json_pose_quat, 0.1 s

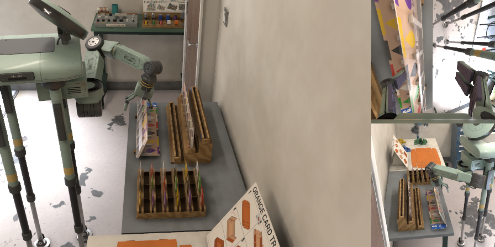R 448 66 125, -33 6 -94, -93 16 34, 100. Base. Camera 222 -1566 1108, 24 81 -54, 97 -26 4
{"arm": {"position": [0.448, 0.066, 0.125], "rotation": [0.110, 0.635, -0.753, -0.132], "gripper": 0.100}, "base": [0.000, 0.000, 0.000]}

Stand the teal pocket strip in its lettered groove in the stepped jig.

{"arm": {"position": [0.453, 0.066, 0.125], "rotation": [0.112, 0.634, -0.753, -0.134], "gripper": 0.080}}
